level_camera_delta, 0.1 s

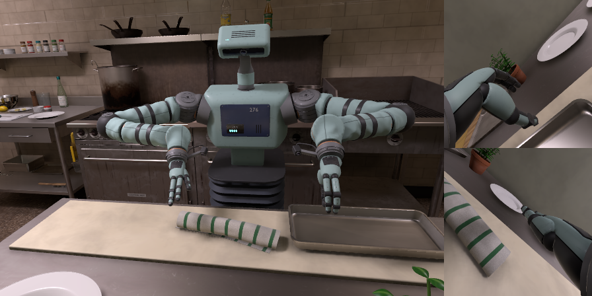R -125 392 722, 11 95 -29, -10 -28 -96, 23, tips 47 87 62, 23 120 81, 4 126 90. L 226 339 578, -6 94 -34, 16 34 92, 60, tips 13 -3 105, 18 -75 105, 3 -76 106. Base. Camera 477, -1 32 95, 100 4 0

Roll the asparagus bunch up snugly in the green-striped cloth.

R548503502499510495501t499500500m500503496 L500500500500500500501t500500500i500500500m500500499 B500500500
